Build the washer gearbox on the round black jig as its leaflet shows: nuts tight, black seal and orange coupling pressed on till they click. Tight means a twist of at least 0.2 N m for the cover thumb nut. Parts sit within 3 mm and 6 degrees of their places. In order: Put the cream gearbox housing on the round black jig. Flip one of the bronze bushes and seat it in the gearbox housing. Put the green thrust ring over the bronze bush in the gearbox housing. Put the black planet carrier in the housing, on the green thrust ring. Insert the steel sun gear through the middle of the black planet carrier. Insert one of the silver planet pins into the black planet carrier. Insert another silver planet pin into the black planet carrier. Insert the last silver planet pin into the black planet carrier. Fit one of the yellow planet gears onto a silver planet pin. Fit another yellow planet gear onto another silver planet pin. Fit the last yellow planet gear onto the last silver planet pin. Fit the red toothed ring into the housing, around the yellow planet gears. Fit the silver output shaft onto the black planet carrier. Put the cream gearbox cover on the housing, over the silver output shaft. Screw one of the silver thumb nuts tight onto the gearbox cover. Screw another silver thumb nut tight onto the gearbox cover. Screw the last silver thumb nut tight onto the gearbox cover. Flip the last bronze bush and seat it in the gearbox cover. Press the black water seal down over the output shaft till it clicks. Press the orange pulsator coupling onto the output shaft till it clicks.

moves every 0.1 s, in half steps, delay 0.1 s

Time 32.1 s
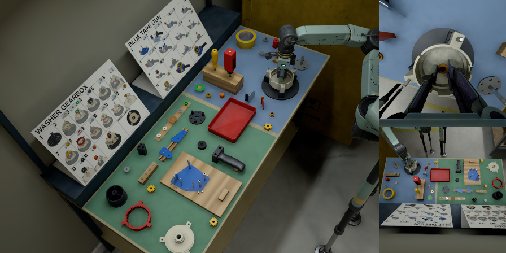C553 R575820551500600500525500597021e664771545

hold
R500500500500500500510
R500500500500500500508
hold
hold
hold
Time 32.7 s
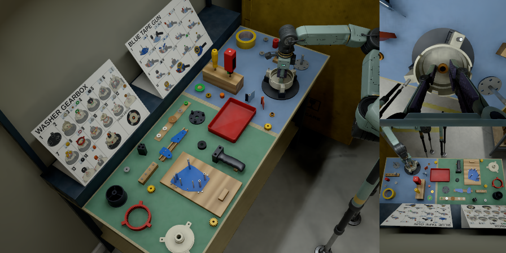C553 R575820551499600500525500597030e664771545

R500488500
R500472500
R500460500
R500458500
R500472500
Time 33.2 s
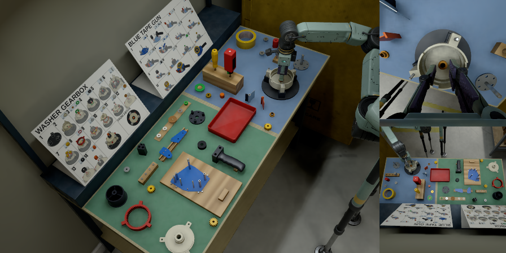C553 R575814551499600500525500597030e664769544

hold
hold
R500500500
hold
R500492500500500500534
R500474502
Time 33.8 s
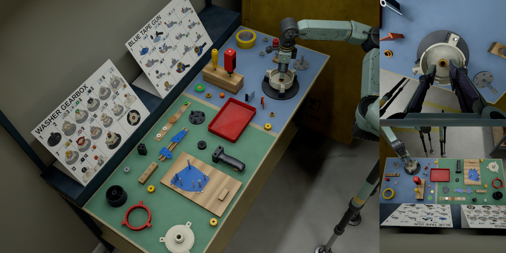C553 R575811551499600500525500597030e664767544

R500462500
R500464500502500498500
R500478500
R500490500
hold
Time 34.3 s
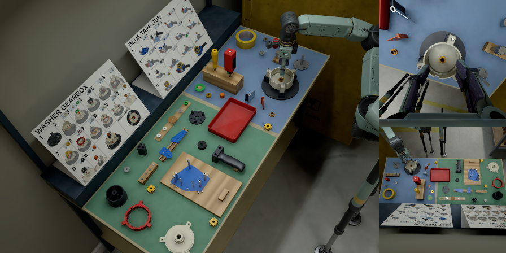C553 R575804551500600501525499597063e662764542

hold
hold
B501502501
B503506502
B505512504
B507517506
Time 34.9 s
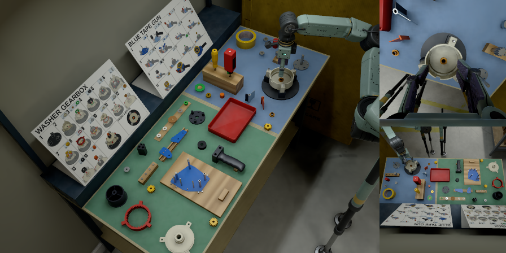C553 R573804550500600501524499597064e661764542

B510521508
B511525509
B513529511
B514533512
B516536513
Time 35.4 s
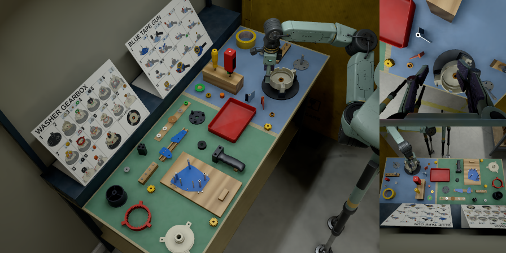C553 R555804541500600501521499598064e645764537

B517539514
B518541515
B518541516
B519544516
B519544516
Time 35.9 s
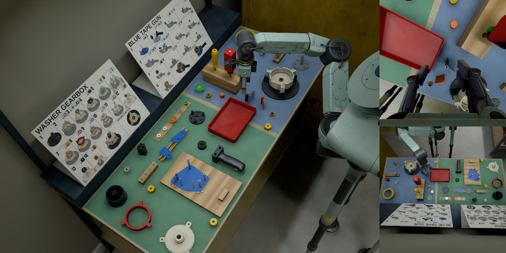C553 R526804526500600501515499599064e617764526

B520544516
B519542516
B518542516
B517540515
B517538514
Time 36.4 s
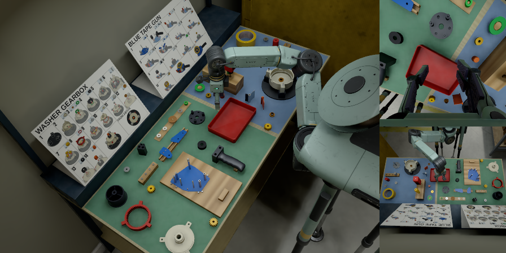C553 R497804507500600501509499600064e588764513

B515534512
B514530511
B512528510
B510523509
B508519507
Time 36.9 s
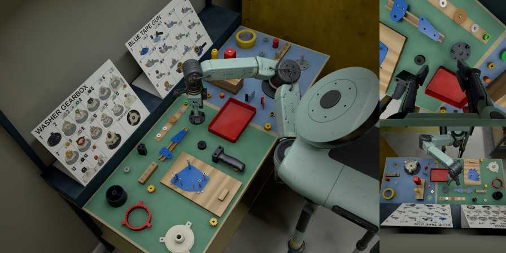C553 R476804493500600501505499600064e565764502

B506514505
B504509503
hold
hold
hold
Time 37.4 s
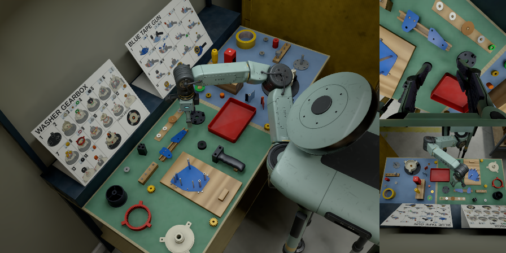C553 R470804488500600501504499600064e557764497

hold
hold
hold
R504506523500490500500
R506512548500478500500
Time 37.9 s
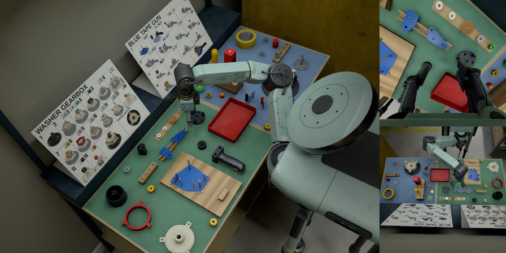C553 R470804488500600501503499600064e557764498

R511518577500466500500
R514524598500456500500
R515528612500450500500
R514528620500446500500
R515528622502444500500
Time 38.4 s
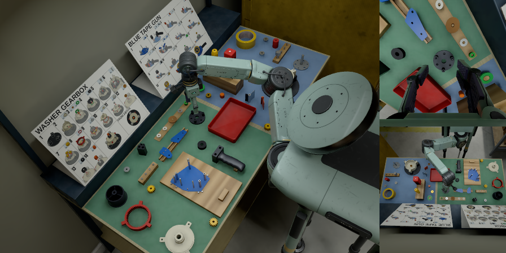C553 R473809512500600500466500594064e559773501

R516530620502446500500e493508503
R516530620502446500500e484502501
R516526618502446500500e473512503
R512528606502452500500
R511528591504460501500
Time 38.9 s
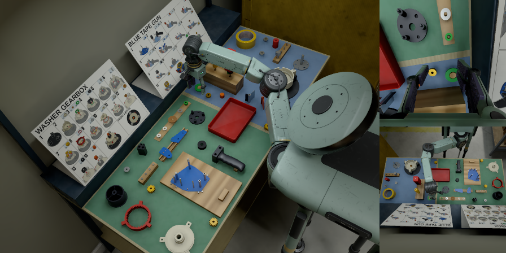C553 R477817544500600498425501567064e555778503

R506528558504474501500
R503526527504488501500
R500516510502496498500
hold
hold
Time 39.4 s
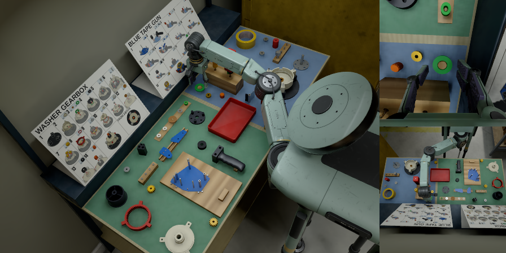C553 R479823555500600499416501553064e550782504

hold
hold
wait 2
R500512498
R500522498
R500526500
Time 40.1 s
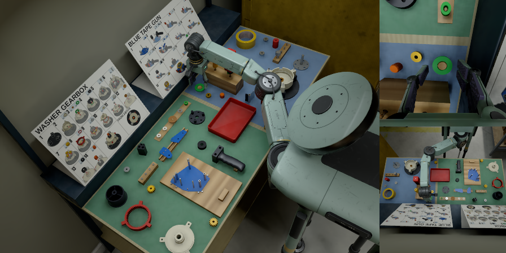C553 R479825555501600500416501554064e550782504

R500520500
R500512500
hold
hold
R500500500500500502477
hold
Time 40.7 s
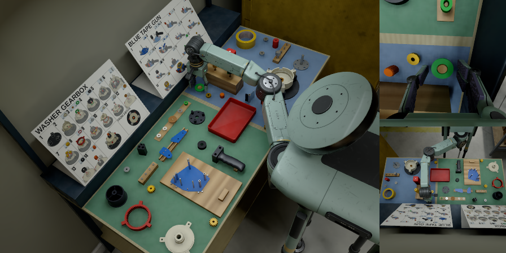C553 R478828555501600500416501554064e551784505

hold
hold
hold
hold
hold
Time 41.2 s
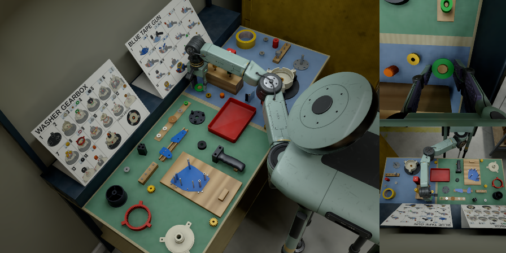C553 R479828555500600500416500554048e552785505

hold
R500496500502500500490
R503476496
R510454490
R532442465498502500500
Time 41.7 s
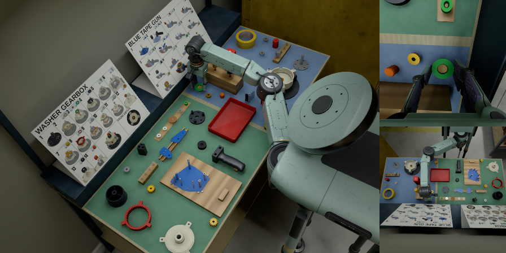C553 R479826555500600500416499554048e552784504

R555442440498506500500
R576452426498506500500
R587464420498506500500
R596476425496508499500
R605482431496510499500
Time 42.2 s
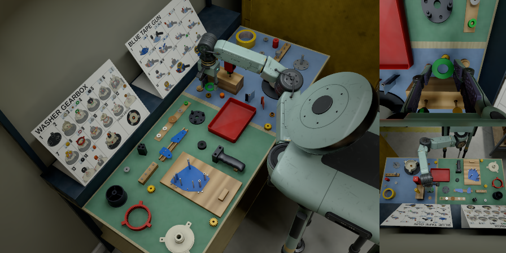C553 R494813539499600502418498557048e573777501

R613482444496510499500e612476448
R619484458496510497500e606470437
R624486477496510497500e598486438
R625488495498510500500
R625490516498510500500
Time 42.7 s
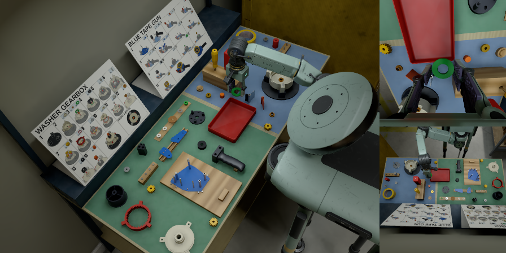C553 R525808526500600501423499564048e602772487

R622492531498508500500e560496445
R619494549498508498500e543480449
R613494560500510498500e526488468
R604498571500508498500e515504486
R596508577502508498500
